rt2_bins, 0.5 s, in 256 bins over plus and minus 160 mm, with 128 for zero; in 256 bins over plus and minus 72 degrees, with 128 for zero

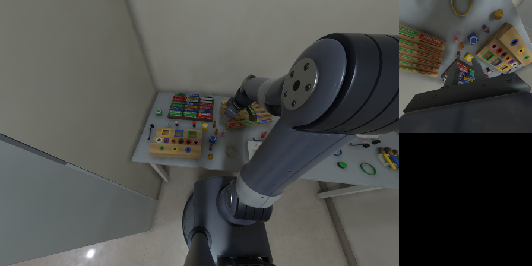R 434 7 221, 18 21 -96, -76 65 0, 32. Base. Camera 10 153 742, 54 -1 -84, -1 -100 0

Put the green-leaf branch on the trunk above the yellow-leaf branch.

0 134 161 119 124 131 152 181 128 128 128
